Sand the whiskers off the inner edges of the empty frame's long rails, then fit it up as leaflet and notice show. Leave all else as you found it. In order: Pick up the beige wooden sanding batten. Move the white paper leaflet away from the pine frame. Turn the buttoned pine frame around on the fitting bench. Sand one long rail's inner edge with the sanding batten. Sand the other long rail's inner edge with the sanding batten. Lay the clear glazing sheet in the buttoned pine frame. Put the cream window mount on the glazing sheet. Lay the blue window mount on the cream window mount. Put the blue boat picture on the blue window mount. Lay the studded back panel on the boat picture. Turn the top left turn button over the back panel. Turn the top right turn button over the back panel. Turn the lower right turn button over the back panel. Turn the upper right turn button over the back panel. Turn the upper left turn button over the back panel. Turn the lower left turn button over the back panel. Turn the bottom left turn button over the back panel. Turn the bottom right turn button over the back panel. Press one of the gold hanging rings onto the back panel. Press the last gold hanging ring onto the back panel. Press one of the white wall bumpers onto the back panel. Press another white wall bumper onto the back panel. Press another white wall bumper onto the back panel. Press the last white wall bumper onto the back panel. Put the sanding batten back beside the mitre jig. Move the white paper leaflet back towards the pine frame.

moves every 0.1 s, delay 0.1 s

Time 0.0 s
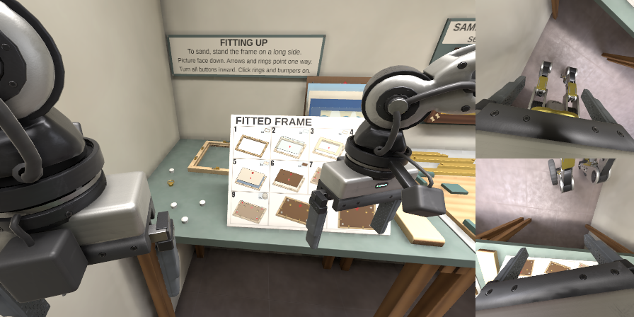C530 R543572307500600500403500477110e600489271 L469559276500600500597500524110e420471234 E486529

hold
R500498500 L500498500
R500492500e500492500 L500492500e500492500
R500485500e500484500 L500485500e500484500
R500479500e500479500 L500479500e500479500
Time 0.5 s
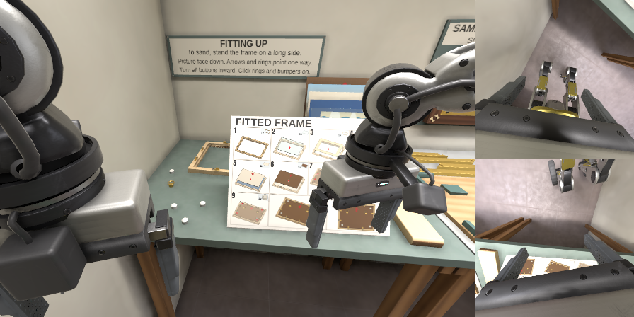C530 R543571307500600500403500477110e600489271 L469559276500600500597500523110e420471234 E486529

R500474500e501478498 L500474500e499479498
R500474500e501479498 L500474500e498479498
R500478500e500479500 L500478500e499480500
R500481500e500479501 L500481500e500479501
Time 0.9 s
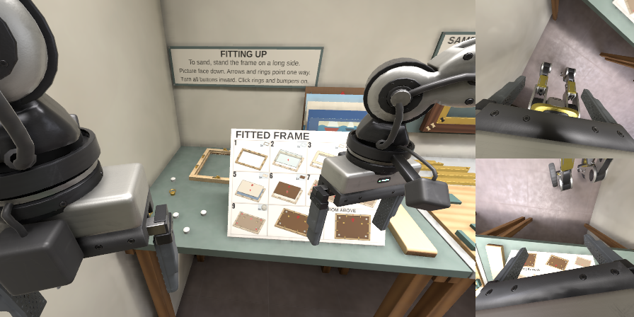C530 R543570307500600500403500477110e600489270 L469557276500600500597500523110e419471234 E486529

R500480500e500479500 L500480500e501479500
R500480500e500480500 L500480500e500479500
R500480500e500480501 L500480500e500480500
R500480500e500479500 L500480500e500480500
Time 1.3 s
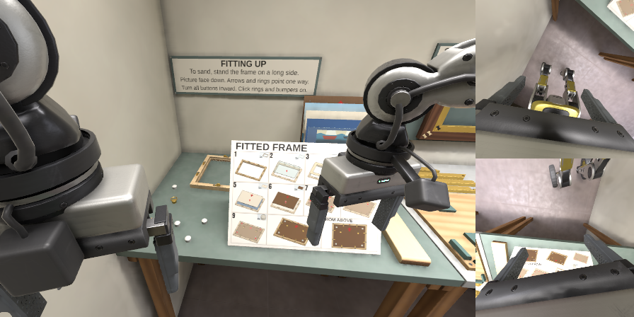C530 R543570307500600500403500477110e600490270 L469557276500600500597500523110e419472234 E486529

R500481500e500479500 L500481500e500480500
R500484500e499480502 L500484500e501480502
R500491500e499486503 L500491500e502485503
R500498500 L500498500
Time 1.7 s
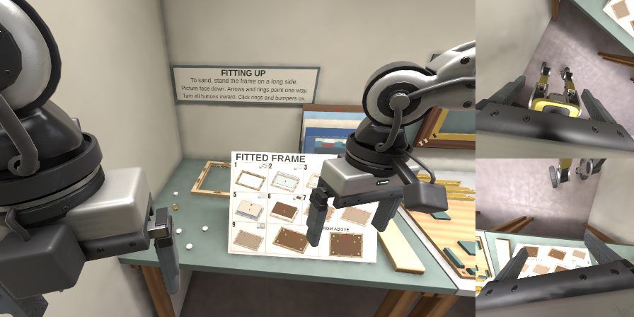C530 R543571307500600500403500477110e600490271 L469558276500600500597500524110e420472234 E486529

hold
hold
hold
R501500501 L502499500500499499492
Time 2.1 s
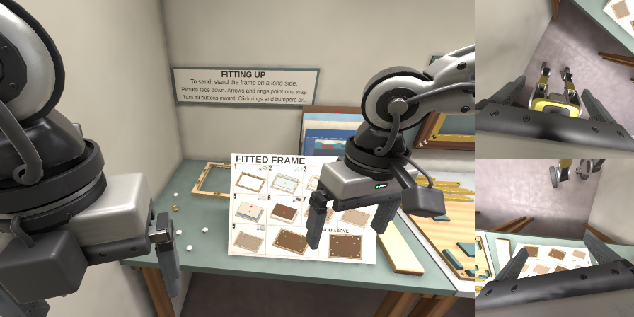C530 R543572307500600500403500477110e600489271 L469559276500600500597500524110e420471234 E486529

R506502507502504502500 L508501500497494497500e498503509
R514505514505510505493 L518504500494488494479e496508520
R525510526509518509500 L533508501489478489500e493517535
R535514536512524512493 L546510501485468485479e495522541
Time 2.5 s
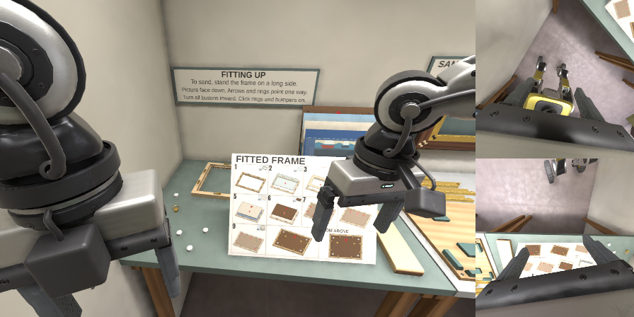C530 R548573311495600505401496487103e603492269 L474560276507600494593495536081e419473238 E486529

R541515541514528513500 L553511502483464483500
R543515542515529514495e527531475 L555511502483463482483
R543514543515529514500e518522479 L553510503482462482500
R544514543515530513495 L550509506480462484493
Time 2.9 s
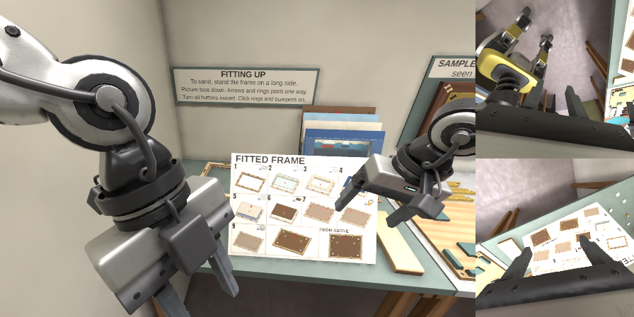C530 R565580328482594530407474524093e617505260 L497565277538591482559491580043e420481254 E486529

R545514542515530513500 L545508508478463486500
R546514538514530514500 L541508509476463488500
R544515527511530515500 L537507511474464491500
R541516514508530516500 L534507512473465492500
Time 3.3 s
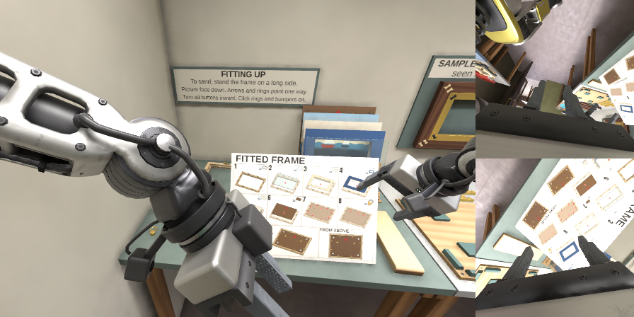C530 R586587346484580558437447556088e621512255 L518569281566573482502522598036e425490267 E486529

R539518499504530517500 L532507513472465492500
R536519487501530518497 L531506513472465492500
R534520480499530520500 L530506513472466492500
R533521477498530521500 L529505512473465492500
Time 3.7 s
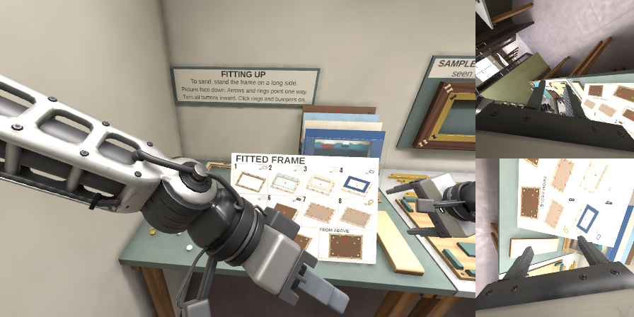C530 R600595343490575566476434571085e622513251 L530571285579560491466556575036e428497274 E486529

R533522476498530521500 L527504512475464491500
R531521476498528520500 L523503511476463491500e498543520
R525517480498523516500 L518501509477463491500
R518512486498516511500 L513501508477462491500
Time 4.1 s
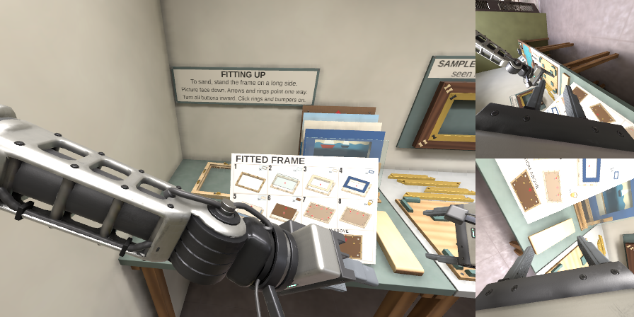C530 R614604332496574567531437571085e625519240 L542573290585550519447584516036e429518284 E486529

R509507492498508505500 L506500508478462490500
R503503497499503501500 L501500507479463490500
L498500505483470492500e514529505
L498500503488479494500e513516502
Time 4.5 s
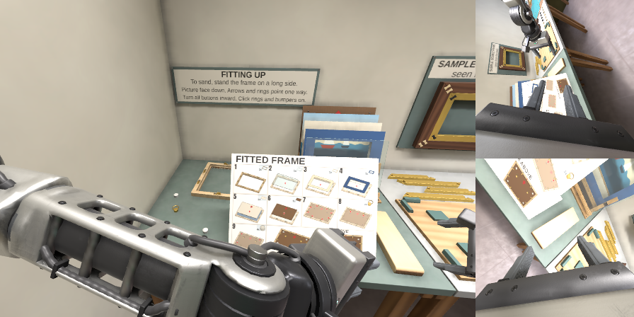C530 R617606330498575566539439569085e625519238 L544574293576549543462587468036e432535287 E486529

L499500502494489497500
hold
hold
hold
B503500497
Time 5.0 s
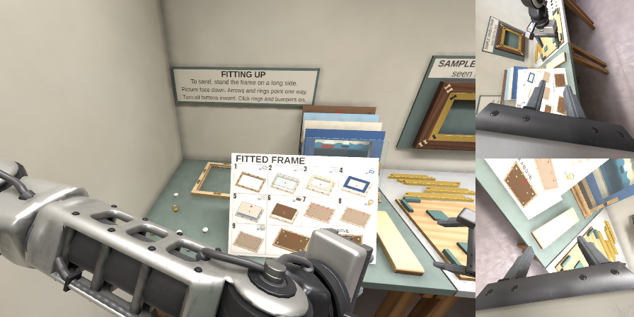C530 R616606330498575566539439570085e625519238 L543573293571550550471585457036e435539288 E486529

B512500489
B524500478
R500501501 B537499467
B548498458
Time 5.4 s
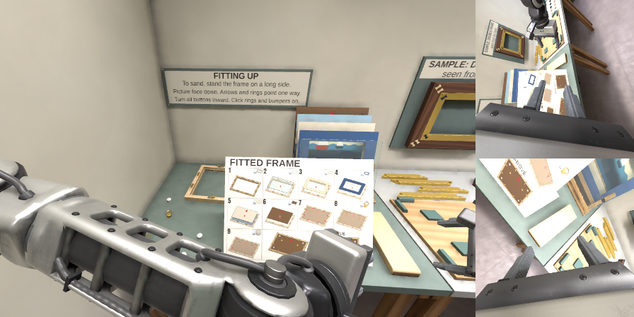C529 R616606330498575567539439569085e625519238 L543573293571549550471585457036e435539286 E486529

R501500501 L501501501 B556497450
R501501501 B561497445
R501501500 B564497442
B564497443
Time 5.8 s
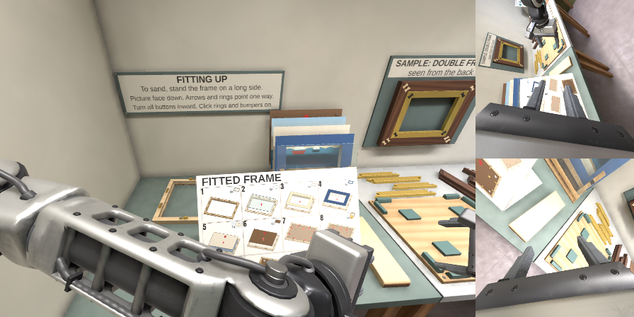C530 R617606330498575566539439570085e625519238 L543573293571550550471585457036e436539288 E486529

B560497446
B554497451
B546498458
L500499499 B535498467
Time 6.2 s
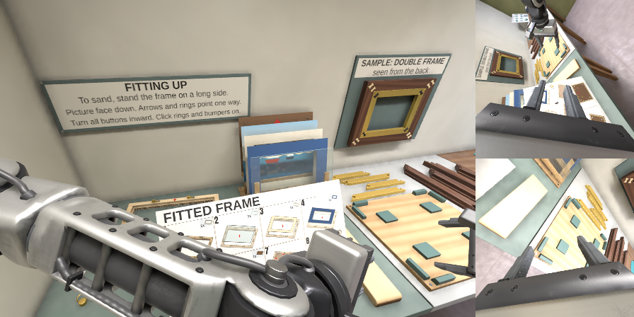C530 R617606330498575566539440570085e625519238 L543573293571550550471585457036e436539288 E486529

B523499478
R500499499 L500499498500500500500 B511500490
R499499500 B504500490
B505500476
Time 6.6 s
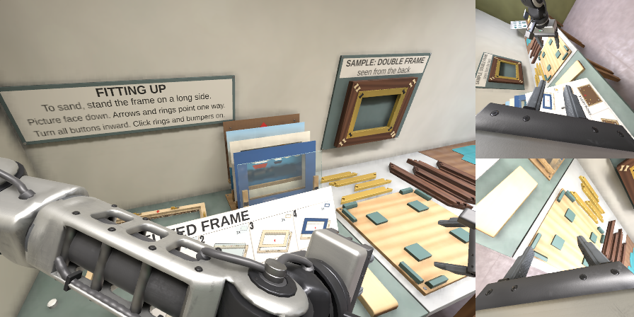C530 R617606330498575566539440570085e625519238 L543573293571550549471585457036e435539288 E486529

R501500499 B511500458
B515500448
B515499449
B512499459
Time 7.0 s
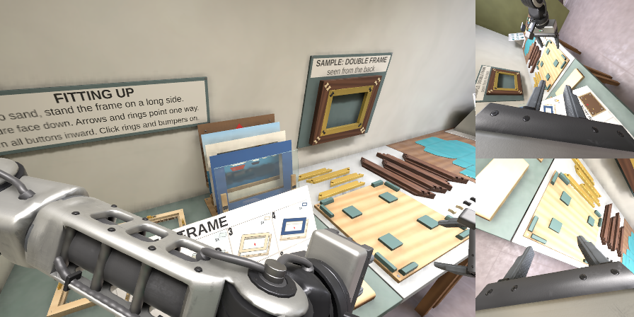C530 R617606330498575566539440570085e625519239 L543573293571550550471585457036e434539286 E486529

B506500477
hold
R499499501
hold
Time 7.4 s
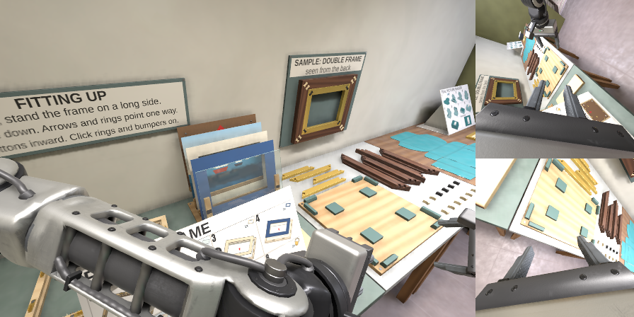C530 R617606330498575566539439569085e625519238 L543573293571550550471585457036e436539288 E486529

hold
hold
hold
E503503
E519521
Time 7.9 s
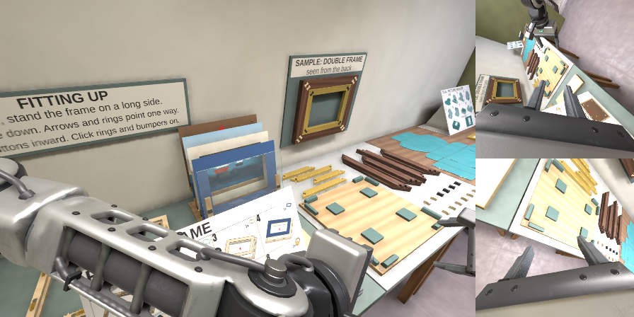C530 R617606330498575566539439569085e625519238 L543573293571550549470585457036e436539288 E486529

E543548
E565572
E569577
E553558
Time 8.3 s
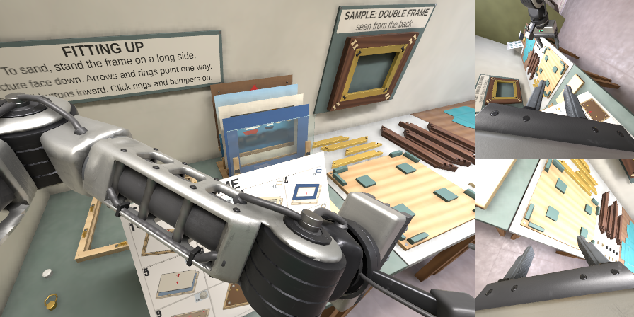C541 R634601309510575566551439561085e626514217 L555568286579550536463585463036e448534300 E497541

hold
hold
hold
hold
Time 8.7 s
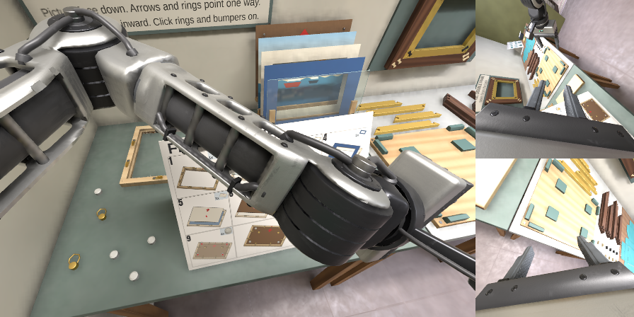C550 R644597291519575564559439554085e623510201 L563565279583550524458585468036e459530308 E505550

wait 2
R490503503499502504500 L498495504497496499500
R477507507498505508500 L495488509493490498500
R459513514497509514500 L491480516488482496500
R444517519496512519500 L488472522484476494500
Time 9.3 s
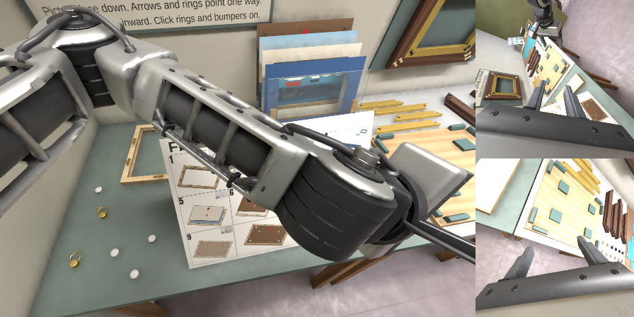C550 R640598292517577562564444552085e624512201 L562562281582550527462584461036e458530308 E505550

R437519521494514522500 L486468526481473494500
R436520521494516522500 L485468527480472494500
R438519521493519522500 L484471527480472494500
R443518520492521522500 L482475526479474494500
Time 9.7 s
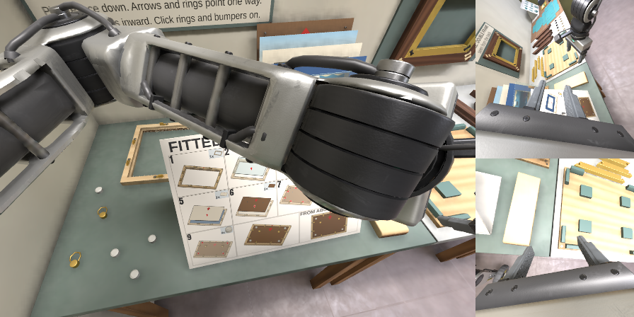C550 R611608302503585553589475537085e629527215 L555548292571554546494569428036e458530308 E505550

R455513517493519518500 L479485528476479495500
R469509512495514512500 L476497530473486495500
R484505506497507507500 L472510531469493495500
L469519532467498495500
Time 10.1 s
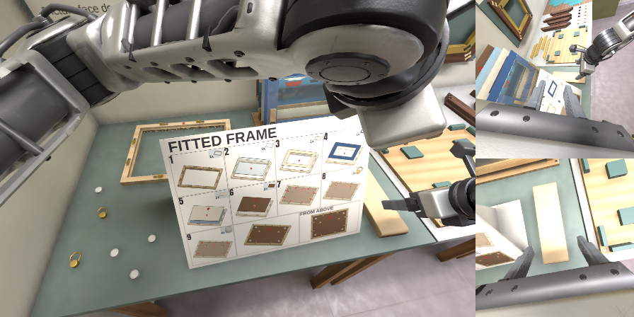C550 R594612308495589545599498516085e630534225 L547543303563564544519542411036e452533309 E505550

L468523533466500494500
L467524534466501494500
L467524534465502494500
L468523532466502494500
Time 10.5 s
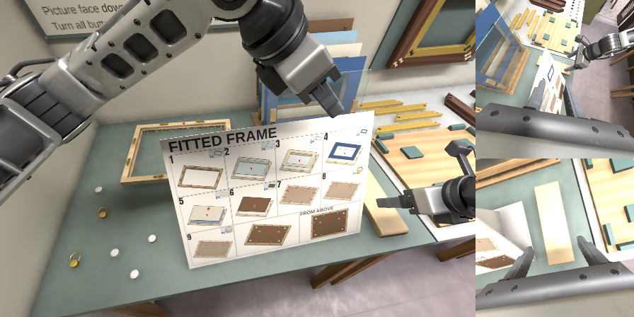C550 R593613308493589545599500514085e630535226 L533552317568573509522491403036e434548306 E505550

L475517525473502495500
L483511517482501496500
L492506508491501498500
hold
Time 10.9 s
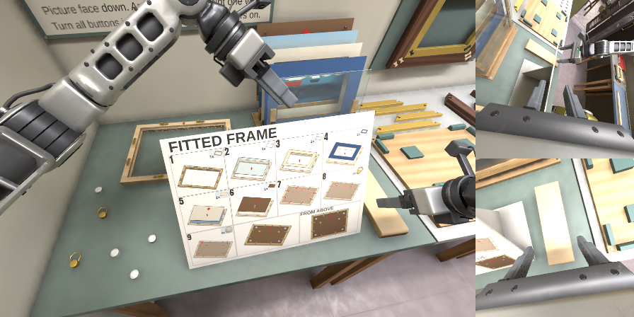C550 R593613308493589545599500514085e630535226 L522559329573565479517452414036e429556303 E505550

hold
hold
hold
hold
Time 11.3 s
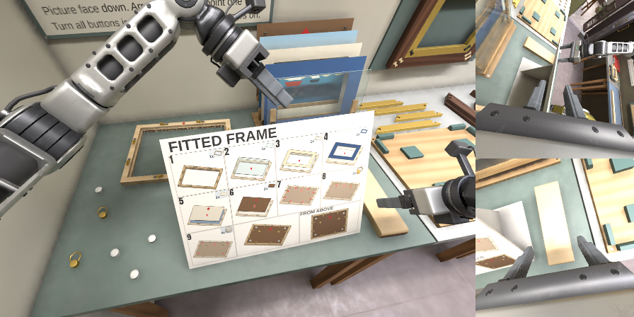C550 R593613308493589545599500515085e630535226 L521560329573564477517450415036e429556303 E505550

R500505503
R500511507
R500519511500501500500
R500524514
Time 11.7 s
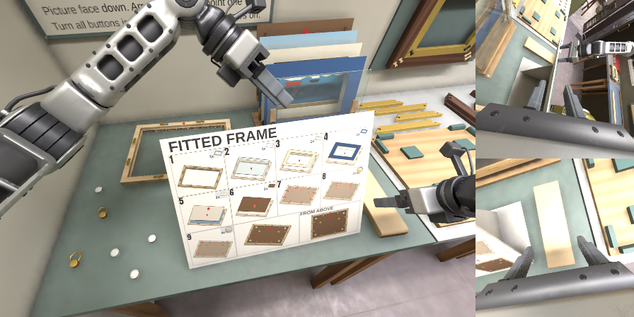C550 R593616310493589545599500514085e630536228 L522560329573564477517450415036e429556303 E505550

R500525514
R500523512
R499520510
R499518509
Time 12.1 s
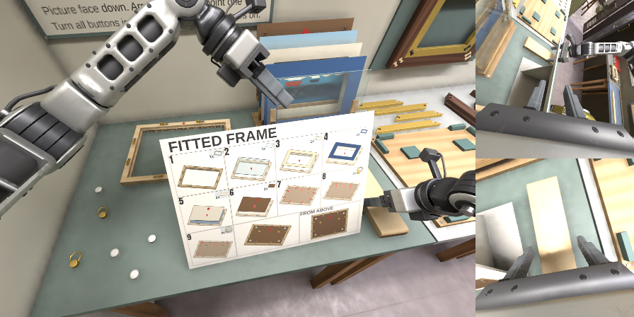C550 R593626316494589545599500514085e628543235 L522560329573564477517450415036e429556303 E505550

R499515508
R499511506
R499506503
R500502501500500500460
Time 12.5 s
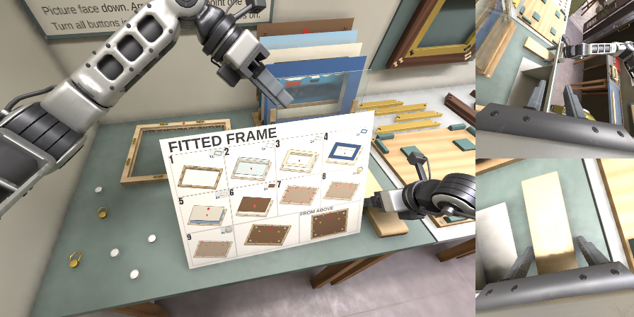C550 R593632319494589545599500514085e626547239 L522560329573564477517450415036e429556303 E505550

R501500500500500500460
R501499500501500500460
R500499500500500500490
R500499500500500500490
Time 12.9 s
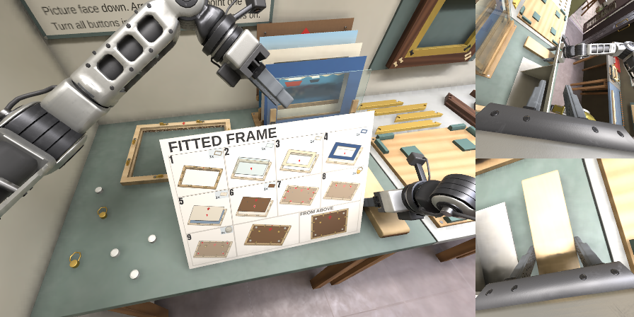C550 R593633319493589545599500514071e626547239 L522560329573564477517450415036e429556303 E505550

R500494500501500500490
R500487500
R499477500
R499469500
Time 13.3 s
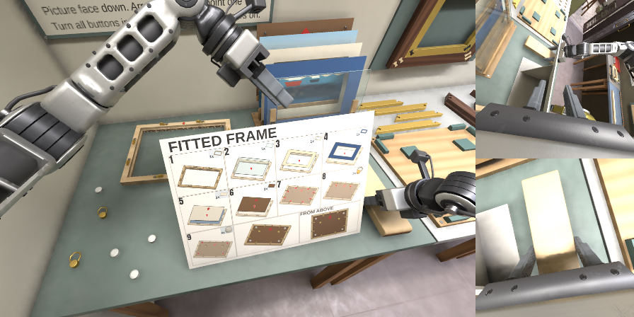C550 R593629319493589545599500514071e627546239 L522560329573564477517450415036e429556303 E505550

R500464500500499499500
R503462498499498497500
R510458495498495493500
R519453491497491487500
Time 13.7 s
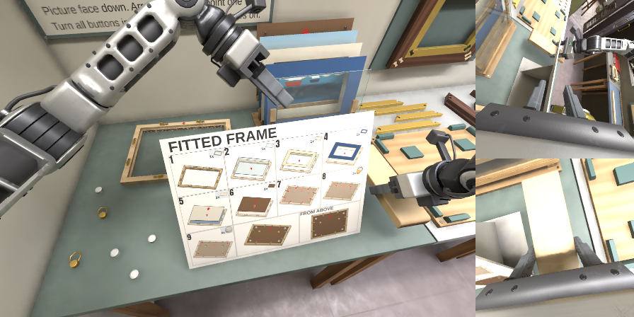C550 R595611318497590543598495517071e629539233 L522560329573564477517450415036e429556303 E505550

R528447487496486482500
R534443485495483478500
R537441484495482475500
R538440484495482475500
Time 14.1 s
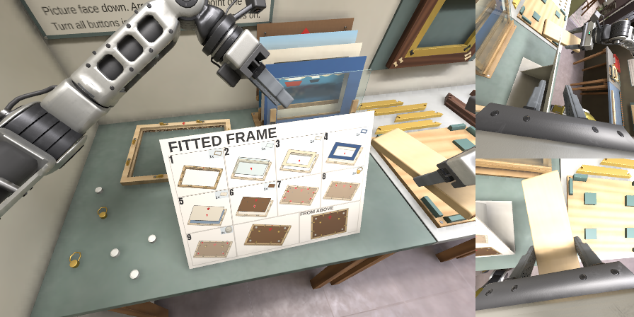C550 R606590312512591539588472538071e630533227 L522560329573564477517450415036e429556303 E505550

R538440485494482475500
R538440485494482475500
R538439485494482475500
R537439486495482475500e500496485
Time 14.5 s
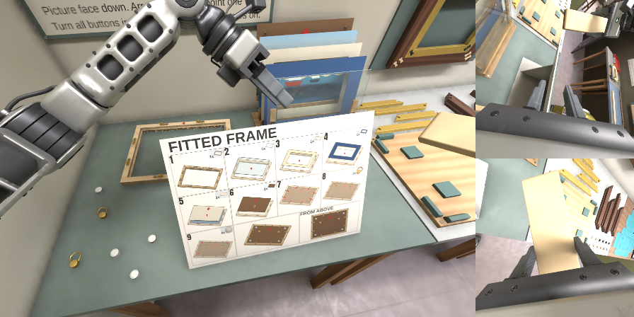C550 R622565306535586538560449562071e630528219 L522560329573564477517450415036e429556303 E505550

R535443487496484477500e498498486
R533452488496487480500e499500487
R525473491498495488500
R516495495502503498500
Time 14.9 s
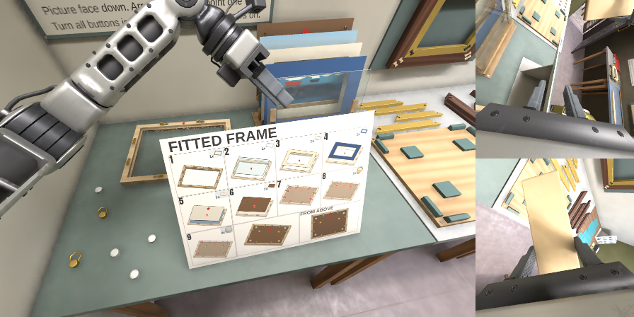C550 R637542300552575541527440575071e629527213 L522560329573564477517450415036e429556303 E505550

R506522499506513509500
R499542502509520518500
R494553504511524522500
R493555504511526523500
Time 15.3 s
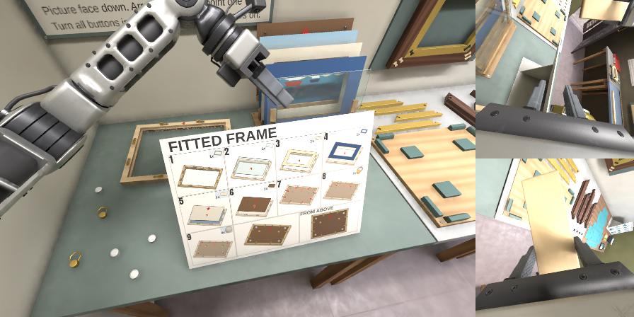C550 R638557300546580538558441556071e628526210 L522560329573564477517450415036e429556303 E505550

R492556504511526524500
R492556505511526525500
R493555505511526524500
R492554505511526524500
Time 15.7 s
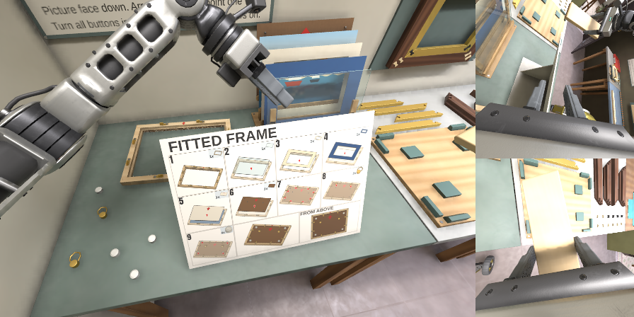C550 R636579302532588536588459524071e628526211 L522560329573564477517450415036e429556303 E505550

R492554505511526524500
R492552506511525523500
R494542505509520519500
R496528503506514513500
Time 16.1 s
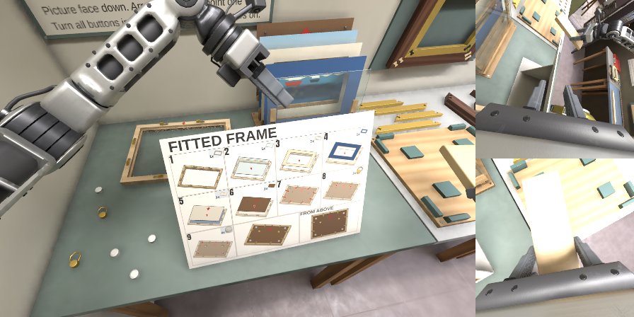C550 R632602304516590541598491484071e629527213 L522560329573564477517450415036e429556303 E505550

R497513502504507507500
hold
R500499500
R500499500500500499500
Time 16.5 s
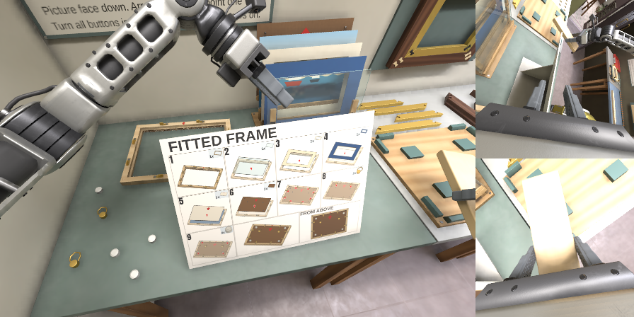C550 R632607305511589544597501474071e629528215 L522560329573564477517450415036e429556303 E505550

hold
R500499500500500500500
R500499500
hold
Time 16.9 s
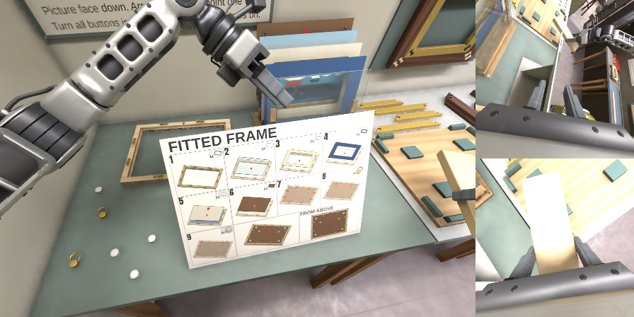C550 R632607305512589544597500474071e629528215 L522560329573564477517450415036e429556303 E505550

hold
L500503498
L500507496
L501513493
L502518491
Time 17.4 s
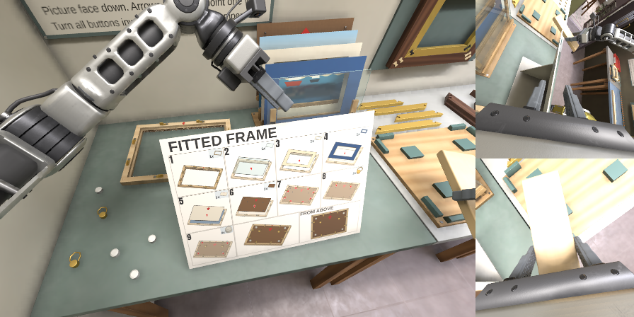C550 R632607305512589544597500474071e629528215 L522562328573564477517450415036e429557303 E505550

L502520490
L502520489
L501516491e495506496
L501511494
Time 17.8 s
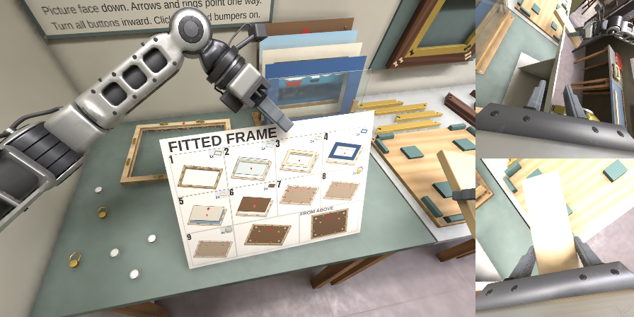C550 R632607305512589544597500474071e629528215 L523570324573564477517450415036e427562300 E505550

L501505497
hold
hold
L499500500500500501494
hold
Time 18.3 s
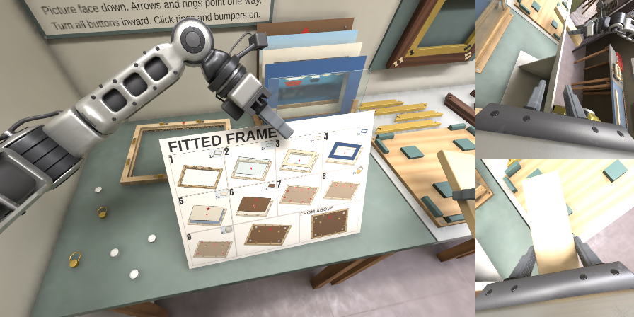C550 R632607305512589544597500474071e629528215 L523572323573564477517450415036e426563299 E505550

L500500500
L500500500500500500494
hold
L500500500500500500494
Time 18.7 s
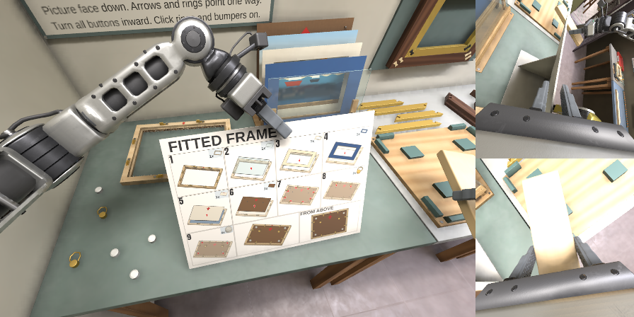C550 R632607305512589544597500474071e629528215 L523572323573565477517450415024e426563299 E505550

hold
L500500500500500500494
hold
L500500499500500499496
